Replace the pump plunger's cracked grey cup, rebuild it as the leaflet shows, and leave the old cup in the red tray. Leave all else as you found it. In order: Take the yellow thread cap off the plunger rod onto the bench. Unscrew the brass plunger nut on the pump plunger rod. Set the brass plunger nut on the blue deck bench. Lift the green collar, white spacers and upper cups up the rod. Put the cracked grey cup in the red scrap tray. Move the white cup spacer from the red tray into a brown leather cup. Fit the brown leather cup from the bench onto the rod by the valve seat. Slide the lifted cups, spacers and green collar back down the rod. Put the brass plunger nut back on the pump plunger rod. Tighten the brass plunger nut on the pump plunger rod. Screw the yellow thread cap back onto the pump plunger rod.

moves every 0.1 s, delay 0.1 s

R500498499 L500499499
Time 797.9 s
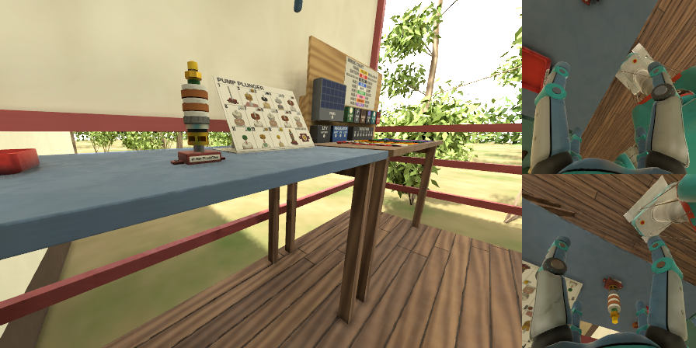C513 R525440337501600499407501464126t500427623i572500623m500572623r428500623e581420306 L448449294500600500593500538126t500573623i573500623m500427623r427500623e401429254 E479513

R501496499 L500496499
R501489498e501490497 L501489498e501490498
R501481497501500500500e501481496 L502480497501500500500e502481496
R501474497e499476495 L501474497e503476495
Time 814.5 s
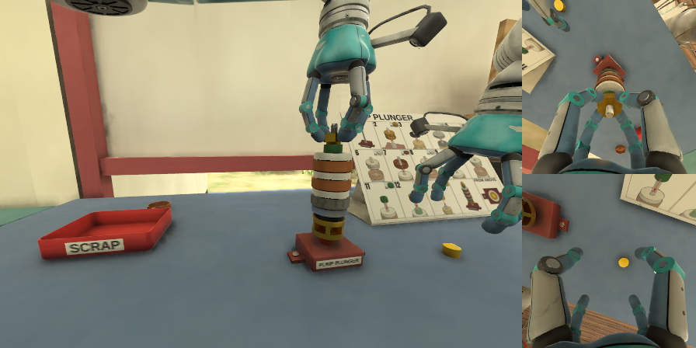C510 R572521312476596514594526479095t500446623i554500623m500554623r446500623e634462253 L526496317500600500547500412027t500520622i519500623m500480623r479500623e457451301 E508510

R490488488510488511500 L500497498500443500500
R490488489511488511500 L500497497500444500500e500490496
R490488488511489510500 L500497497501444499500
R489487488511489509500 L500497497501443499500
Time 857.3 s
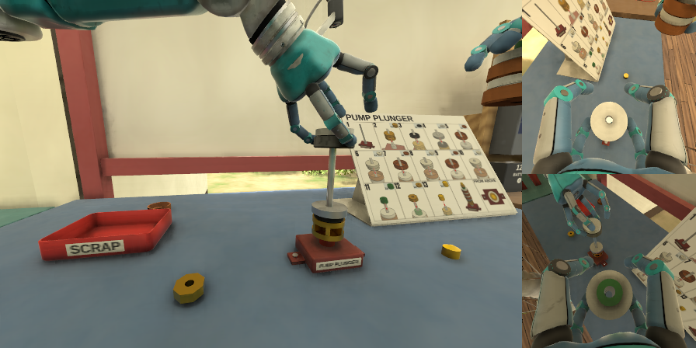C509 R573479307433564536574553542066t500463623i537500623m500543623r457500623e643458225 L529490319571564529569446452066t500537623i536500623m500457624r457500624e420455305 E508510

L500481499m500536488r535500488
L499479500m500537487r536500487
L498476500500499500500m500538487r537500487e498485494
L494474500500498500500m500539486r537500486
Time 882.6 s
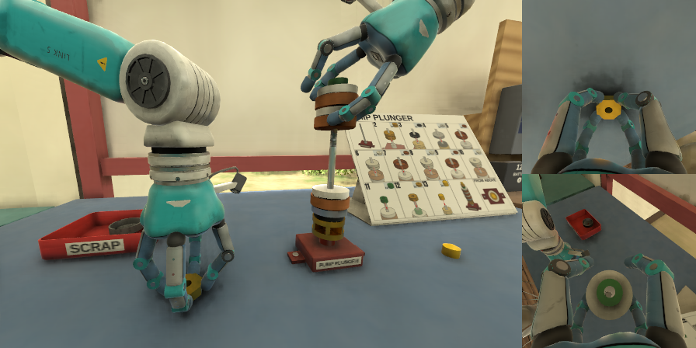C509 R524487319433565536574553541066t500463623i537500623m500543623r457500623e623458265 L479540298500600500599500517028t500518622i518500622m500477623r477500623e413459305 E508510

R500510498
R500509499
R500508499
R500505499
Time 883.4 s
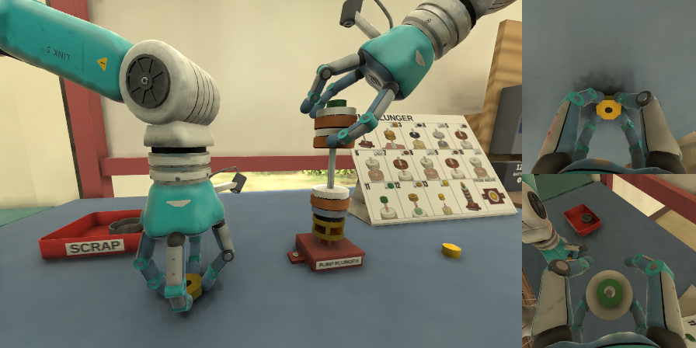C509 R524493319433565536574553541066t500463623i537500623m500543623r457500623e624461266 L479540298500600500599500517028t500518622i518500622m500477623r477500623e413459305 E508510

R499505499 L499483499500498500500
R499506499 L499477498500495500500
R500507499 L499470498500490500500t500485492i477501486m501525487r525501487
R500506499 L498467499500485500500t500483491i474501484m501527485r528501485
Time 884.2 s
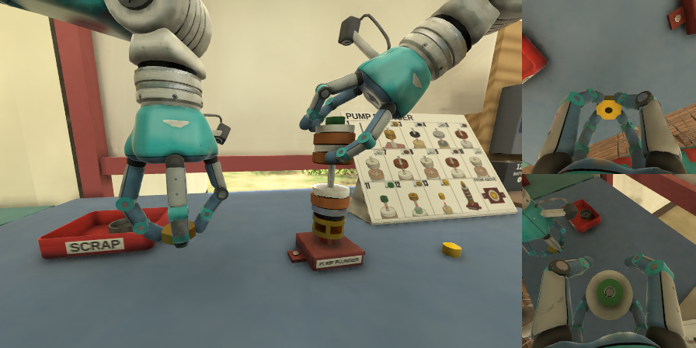C509 R524500319433565536574553541066t500463623i537500623m500543623r457500623e624464266 L477519297500600500586500550027t500517622i518500622m500477622r478500622e408446299 E508510

R500514499 L497478498500481500500
R500515499 L497478498501480500500
R500512499 L497478498500480500500
R500506499t500494500i506500500m500463487r536500487 L497478498500481500500
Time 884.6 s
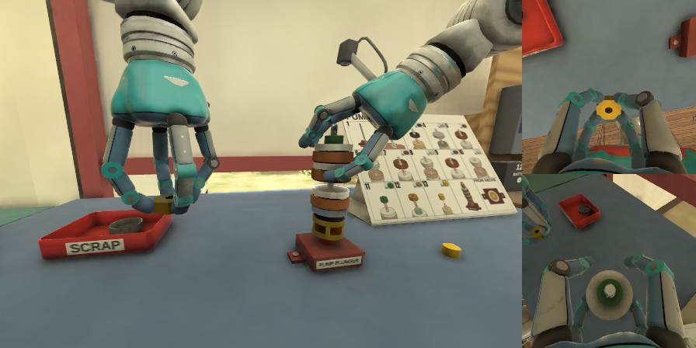C509 R524506319433565536574553541066t500463623i537500623m500543623r457500623e624467267 L476511297500600500571500571027t500517622i518500622m500477622r478500622e406440296 E508510

R500502499t500486500i515500500m500471492r529500492 L497477498500481500500i472501482m501530482r530501482
R500500499500501500500t500478500i522500500m500480497r520500497 L497477498500481500500i472501482m501530482r530501482
Rt500481500i520500500m500485499r515500499 L497478498500481500500i472501482m501530482r530501482
R500499499500500499500m500488500r512500500 L497478498500481501500i472501482m501530482r530501482
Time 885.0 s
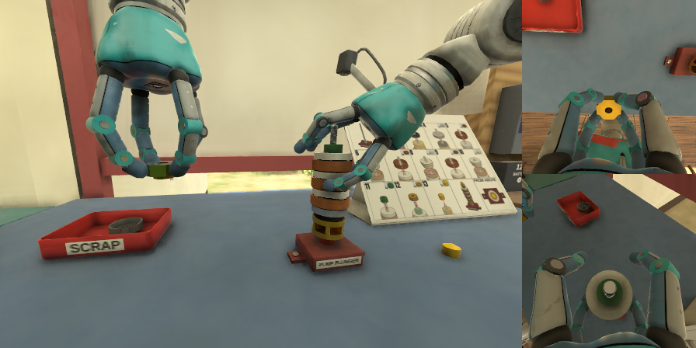C509 R524508319434565537574553540084t500446624i553500624m500543624r456500624e624468267 L475502296500600500548500588027t500517622i518500622m500477622r478500622e404435292 E508510

Rm500491501r509500501 L497478498500481501500t500482490i472501483m501530483r530501482
Rm500495501r506500501 L497478498500480500500i473501483m501530483r530501482
Rm500498501r502500501 L496478498500480500500i472501483m501530483r530501482
Rm500501501r499500501 L497479499500481500500i472501483m501530483r530502482e497487488
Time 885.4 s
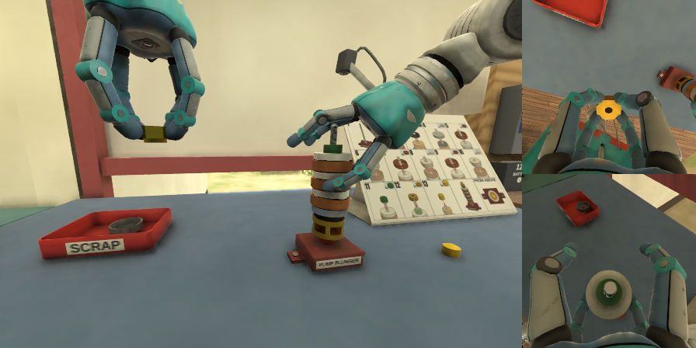C509 R524507319434566537575553540093t500438623i562500624m500545625r455500625e624467267 L473493296500600500520500598027t500518622i518500622m500477622r478500622e403431288 E508510

Rm500504500r496500500 L497480499500483500500i473502483m502530483r530502482
R500499499t500506500i494500500m500500499r500500499 L498482498500485500500i472502483m502530483r530502482
Rm500501498r499500498 L498487498500489500500i472502483m502530483r530502482
R500497499m500505498r498500498 L499491499501493500500i472502483m502530483r530502482
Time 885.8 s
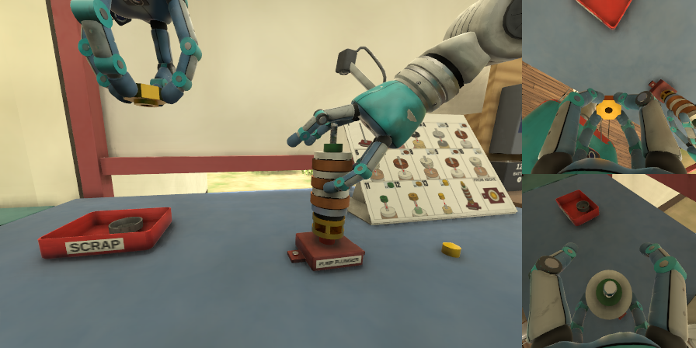C509 R524507319434566537575553540092t500441623i559500624m500547625r453500625e624467267 L472486295500600500496500600027t500518622i518500622m500477622r478500622e402427284 E508510

Rm500507499r496500498 Li472502482m502530482r530502482
Rm500507499r494500499 Li472502482m502530482r530502482
Rr494500500 Li473502482m502530482r530502482
Rm500503500r495500500 Li473502483m502530483r530502482
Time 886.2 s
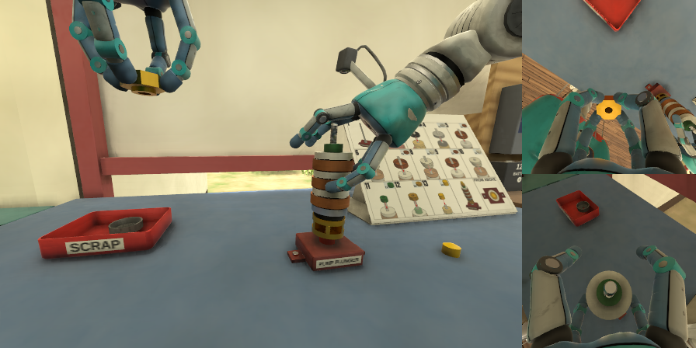C509 R524507319434566537575553540096t500444623i556500624m500554623r448500623e624467267 L472484295500600500492500600027t500518622i518500622m500477622r478500622e402426283 E508510

R501498499m500502500 L501498499500499500500i473502483m502530483r530502482
R506498496 L506498501500495500500i473502482m502530482r530502482
R513498492 L513499504500490500500i473502482m502530482r530502482
R525497486 L525500508500483500500i473502482m502530482r530502482
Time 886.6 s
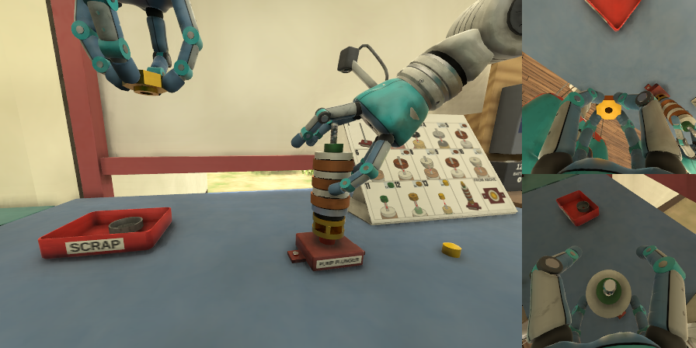C509 R527507317434566537575553540098t500444623i556500624m500555623r445500623e626467264 L475484296500600500484500599027t500518622i518500622m500477622r477500622e405425284 E508510

R535496480t500505500i497500500m500497500r504500500 L534499512500476500500i473502483m502530483r530502482
R543496475t500513500i489500500m500489500r511500500 L539499514501471500500i473502483m502530483r530502482
R548495473m500489500r512500500 L541499515501469500500i473502483m502530483r530502482
R548495473i489500500m500489500r512500500e525491443 L542500515501469500500i473502483m502530482r530502482
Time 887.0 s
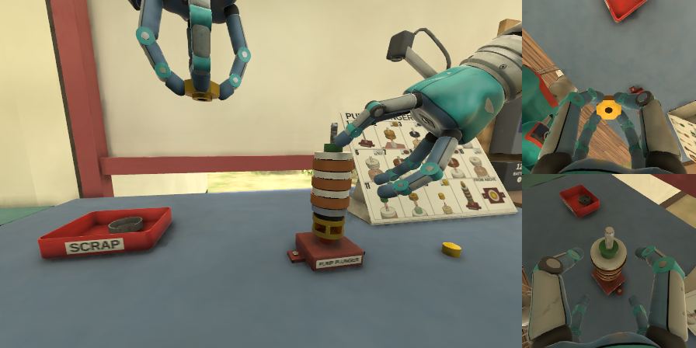C509 R542506309434566537575553540083t500453623i550500624m500550623r451500623e639465246 L488485302499600500451500587027t500518622i518500622m500477622r477500622e422423288 E508510

R544496475t500503500i489500500m500488500r512500500e518487445 L542500515501469499500i473502483m502530482r530502482
R533497481t500503500i488500500m500488500r512500500e511491458 L542500515501469499500i473502482m502530482r530502481
R521497488t500507500i488500500m500488500r512500500 L541499515501469499500i473503482m502530482r530503481
R510498494t500512500i494500500m500494500r506500500 L541499515501470499500i473503482m502530482r530503482
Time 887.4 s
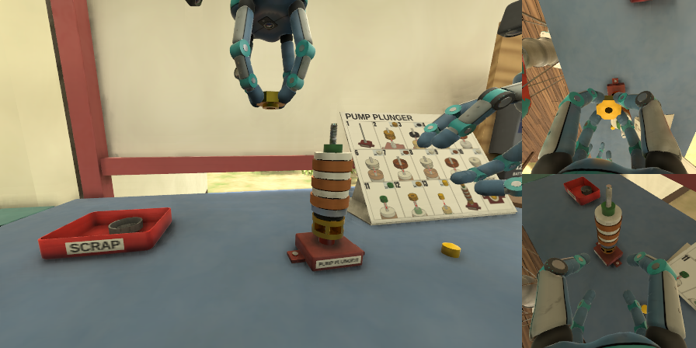C509 R559505300434566537575553540064t500458623i537500624m500536624r465500623e644461227 L507485309500600500417500556027t500518622i518500622m500477622r478500622e441423289 E508510

Rt500512500i494500500m500494500r505500500 L539500514500471499500i473503482m502530482r530503482
Rt500503499i493500498m500493498r506500498 L533499512500475500500i473503482m502530482r530503482
Rt500509497i481500494m500482494r517500494 L525499509501481500500i473503482m502530482r530503482
Rt500504499i495500499m500495499r505500499 L517499506501487499500i473503482m502530482r530503482
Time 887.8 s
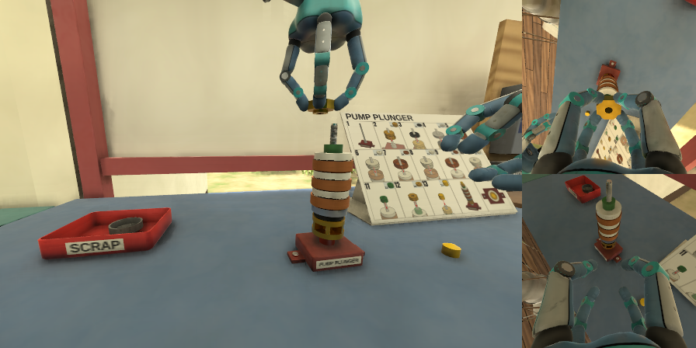C509 R560505299434566537575553540045t500469623i528500623m500528623r473500622e644461226 L522486315499600499402499519027t500518622i518500622m500477622r478500622e458427287 E508510

Rt500511498i490500497m500490497r510500497 L511499504501492499500i472503482m502530482r530503482
Rt500498502i508500503m500509503r491500503 L506498501500496500500i472503482m502530482r530503482
L502498499500499500500i472503482m502530482r530503482
Li472503482m502530482r530503482
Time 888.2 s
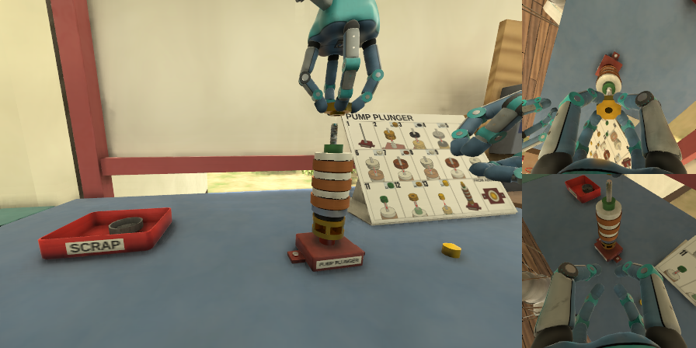C509 R560505299434566536575553540034t500475622i523500622m500522622r478500621e644461226 L527486316499600499400500509027t500518622i518500622m500477622r478500622e462429287 E508510

Rm500504501 Li472503482m502530482r530503482
Rt500499500 Li472503482m503530482r530503482
L498501499i472503482m503530482r530503482
L496504498i472503482m503530482r530503482
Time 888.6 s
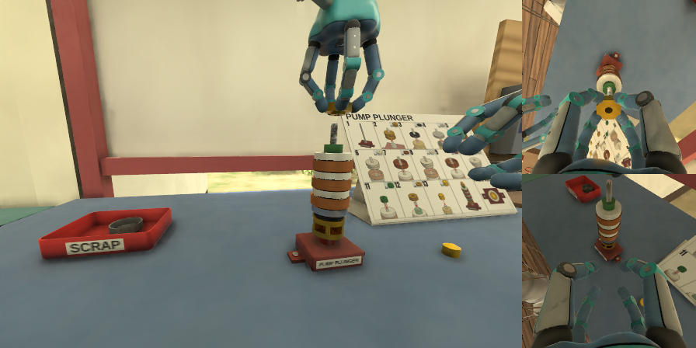C509 R560505299434566536575553540043t500472623i528500623m500528623r472500623e644461226 L527486316500600500400500509027t500518622i518500622m500477622r478500622e461428287 E508510

L497506499i472503482m503530482r530503482
L499506499i472503482m503530482r530503482
L500506499i472503482m503530482r530503482
L499505499i472503482m503529482r530503482
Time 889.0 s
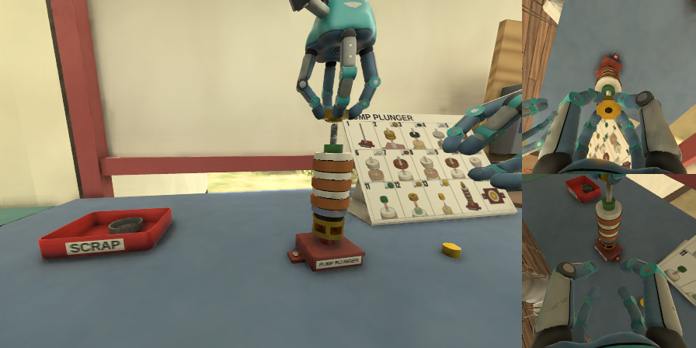C509 R560505299434566536575553540043t500472623i528500623m500528623r471500623e644461226 L526489316500600500400500509027t500518622i518500622m500477622r478500622e460429288 E508510

L499503499i472503482m503529482r530503482
Li472503482m503529482r530503482
Li472503482m503529483r530503482
Li472503482m503529483r530503482
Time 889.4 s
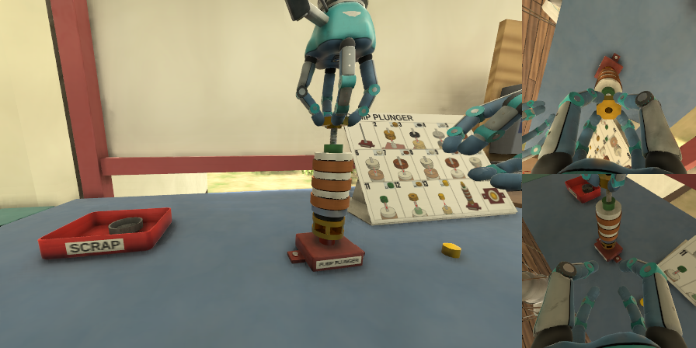C509 R560505299434566536575553540043t500472623i528500623m500528623r471500623e644461226 L526491316500600500400500509027t500518622i518500622m500477622r478500622e460429288 E508510

L500499499i472503482m503529483r530503482
L500503499i472503482m503529483r530503482
L500508499i472503482m503529483r530503482
L499510499i472503482m503529483r530503482
L499509499500503500500i472503482m503529483r530503482
